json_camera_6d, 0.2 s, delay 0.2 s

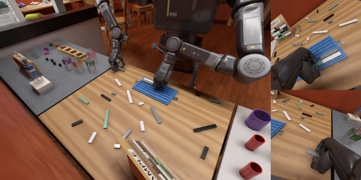R -99 -136 888, 39 78 50, -69 60 -41, 9, tips 17 29 106, 18 65 108, 7 43 74, -10 41 66, -22 39 59. L 127 -28 734, 5 61 79, 55 -67 49, 3, tips 17 -33 107, 18 -57 108, 7 -45 65, -10 -42 57, -22 -41 52. Base. Camera 490, -6 -74 -67
{"right": {"position": [-0.099, -0.136, 0.888], "rotation": [0.614, 0.186, -0.767, -0.688, 0.601, -0.406], "gripper": 0.009, "thumb": [0.017, 0.029, 0.106], "index": [0.018, 0.065, 0.108], "middle": [0.007, 0.043, 0.074], "ring": [-0.010, 0.041, 0.066], "little": [-0.022, 0.039, 0.059]}, "left": {"position": [0.127, -0.028, 0.734], "rotation": [-0.831, -0.414, 0.372, 0.554, -0.675, 0.487], "gripper": 0.003, "thumb": [0.017, -0.033, 0.107], "index": [0.018, -0.057, 0.108], "middle": [0.007, -0.045, 0.065], "ring": [-0.010, -0.042, 0.057], "little": [-0.022, -0.041, 0.052]}, "base": [0.000, 0.000, 0.000]}

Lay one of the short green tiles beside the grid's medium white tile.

{"right": {"position": [-0.099, -0.137, 0.888], "rotation": [0.614, 0.186, -0.767, -0.688, 0.601, -0.406], "gripper": 0.001, "thumb": [0.017, 0.034, 0.106], "index": [0.018, 0.058, 0.108], "middle": [0.007, 0.043, 0.075], "ring": [-0.010, 0.041, 0.066], "little": [-0.021, 0.039, 0.059]}, "left": {"position": [0.127, -0.028, 0.734], "rotation": [-0.831, -0.413, 0.373, 0.554, -0.675, 0.487], "gripper": 0.005, "thumb": [0.018, -0.031, 0.107], "index": [0.019, -0.059, 0.107], "middle": [0.007, -0.045, 0.065], "ring": [-0.010, -0.042, 0.057], "little": [-0.022, -0.041, 0.053]}, "base": [0.000, 0.000, 0.000]}
